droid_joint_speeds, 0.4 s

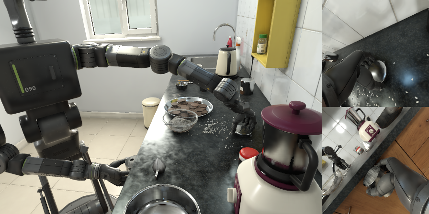R joints 11 1 -57 75 -137 -8 -126, 364 220 854, 3 100 -9, 100 -3 0, 68, tips 16 6 125, 20 88 126, 4 89 126, -13 89 122, -28 89 109. L joints 85 49 -117 35 -103 57 -107, 542 654 926, -5 -2 -100, -27 -96 3, 72, tips 15 -2 125, 21 -88 125, 4 -89 125, -13 -81 121, -28 -84 109. Torso joints 369. Camera 980 -40 1410, -76 50 -42, 57 82 -6

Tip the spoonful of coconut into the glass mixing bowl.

[0.00, 0.00, 0.00, 0.00, 0.00, 0.00, 0.00, 0.44, 0.000, 0.000, 0.000, 0.000, 0.000, 0.000, 0.000, 0.000, 0.000, 0.000, 0.000, 0.000, 0.000, 0.000, 0.000, 0.21, 0.33, -0.11, 0.74, -0.27, 0.04, 0.30, 0.41, 0.000, 0.000, 0.000, 0.000, 0.000, 0.000, 0.000, 0.000, 0.000, 0.000, 0.000, 0.000, 0.000, 0.000, 0.000, 0.000]
